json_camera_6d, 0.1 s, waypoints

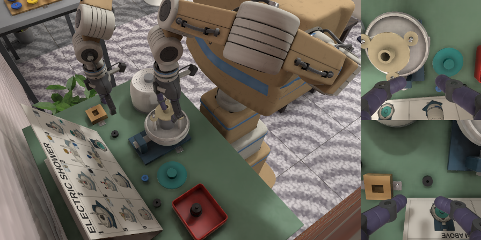R -229 -45 893, 1 58 81, 55 67 -49, 33, tips 0 -25 146, 0 24 147. L -33 -22 794, 0 59 80, 55 67 -50, 34, tips 0 26 146, 0 -25 146. Base. Camera 831, 0 -60 -80
{"right": {"position": [-0.229, -0.045, 0.893], "rotation": [0.833, -0.455, 0.315, 0.553, 0.672, -0.493], "gripper": 0.033, "thumb": [0.000, -0.025, 0.146], "index": [0.000, 0.024, 0.147]}, "left": {"position": [-0.033, -0.022, 0.794], "rotation": [0.834, -0.444, 0.327, 0.552, 0.670, -0.497], "gripper": 0.034, "thumb": [0.000, 0.026, 0.146], "index": [0.000, -0.025, 0.146]}, "base": [0.000, 0.000, 0.000]}

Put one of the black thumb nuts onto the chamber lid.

{"right": {"position": [-0.231, 0.012, 0.938], "rotation": [0.836, -0.443, 0.324, 0.549, 0.669, -0.501], "gripper": 0.033, "thumb": [0.000, -0.026, 0.146], "index": [0.000, 0.024, 0.147]}, "left": {"position": [-0.013, 0.037, 0.750], "rotation": [0.831, -0.448, 0.330, 0.556, 0.663, -0.500], "gripper": 0.035, "thumb": [0.000, 0.026, 0.146], "index": [0.000, -0.026, 0.146]}, "base": [0.000, 0.000, 0.000]}
